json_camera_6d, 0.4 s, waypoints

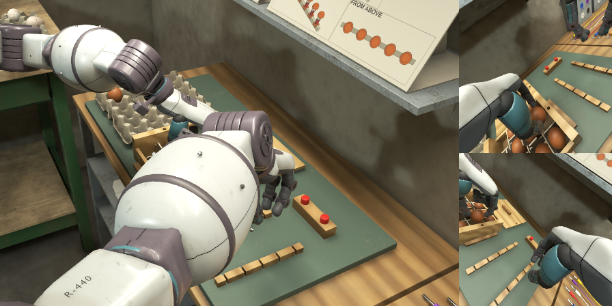R 64 102 937, -2 81 58, 62 -45 64, 19, tips 21 38 153, 30 78 155, 6 77 155. L -73 10 1148, -2 81 58, -98 10 -18, 20, tips 22 -30 153, 22 -86 155, 9 -55 79. Base. Camera 801, 2 -81 -58
{"right": {"position": [0.064, 0.102, 0.937], "rotation": [-0.781, -0.374, 0.500, 0.624, -0.445, 0.642], "gripper": 0.019, "thumb": [0.021, 0.038, 0.153], "index": [0.030, 0.078, 0.155], "middle": [0.006, 0.077, 0.155]}, "left": {"position": [-0.073, 0.010, 1.148], "rotation": [0.205, 0.571, -0.795, -0.979, 0.102, -0.178], "gripper": 0.020, "thumb": [0.022, -0.030, 0.153], "index": [0.022, -0.086, 0.155], "middle": [0.009, -0.055, 0.079]}, "base": [0.000, 0.000, 0.000]}

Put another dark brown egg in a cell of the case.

{"right": {"position": [0.063, 0.102, 0.937], "rotation": [-0.788, -0.369, 0.493, 0.615, -0.450, 0.648], "gripper": 0.020, "thumb": [0.021, 0.038, 0.153], "index": [0.030, 0.078, 0.155], "middle": [0.006, 0.077, 0.155]}, "left": {"position": [-0.072, 0.027, 1.162], "rotation": [0.205, 0.571, -0.795, -0.979, 0.103, -0.178], "gripper": 0.004, "thumb": [0.022, -0.040, 0.151], "index": [0.024, -0.075, 0.153], "middle": [0.009, -0.055, 0.079]}, "base": [0.000, 0.000, 0.001]}
